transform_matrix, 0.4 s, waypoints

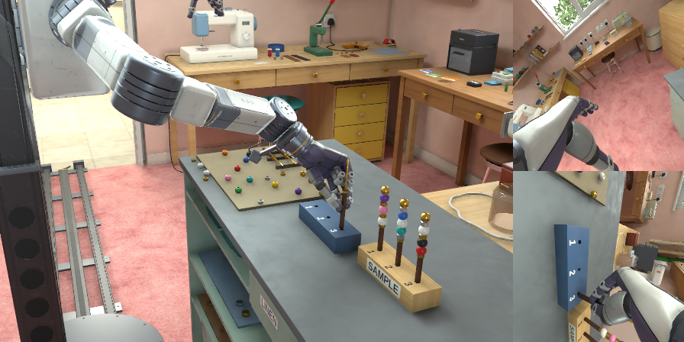R 517 -525 93, 12 -73 -67, 89 38 -25, 0, tips 14 39 123, 24 50 125, 7 56 125, -10 42 59, -22 40 55. L 500 375 385, 0 0 -100, -96 -29 0, 96, tips 15 12 123, 21 -106 124, 4 -106 125, -13 -107 122, -28 -104 102. Base. Camera -22 -1452 591, 33 87 -37, 93 -36 0
right matrix: -0.433 0.893 0.121 0.517 0.571 0.376 -0.730 -0.525 -0.697 -0.247 -0.673 0.093; gripper: 0.000; thumb: 0.014 0.039 0.123; index: 0.024 0.050 0.125; middle: 0.007 0.056 0.125; ring: -0.010 0.042 0.059; little: -0.022 0.040 0.055
left matrix: 0.288 -0.958 -0.001 0.500 -0.958 -0.288 -0.002 0.375 0.001 0.001 -1.000 0.385; gripper: 0.096; thumb: 0.015 0.012 0.123; index: 0.021 -0.106 0.124; middle: 0.004 -0.106 0.125; ring: -0.013 -0.107 0.122; little: -0.028 -0.104 0.102
base: 0.000 0.000 0.000

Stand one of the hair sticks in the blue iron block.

right matrix: -0.434 0.893 0.122 0.517 0.571 0.377 -0.729 -0.525 -0.697 -0.247 -0.674 0.081; thumb: 0.015 0.043 0.123; index: 0.023 0.049 0.125; middle: 0.006 0.052 0.124; ring: -0.010 0.041 0.060; little: -0.021 0.040 0.055
left matrix: 0.288 -0.958 -0.001 0.500 -0.958 -0.288 -0.001 0.375 0.001 0.002 -1.000 0.385
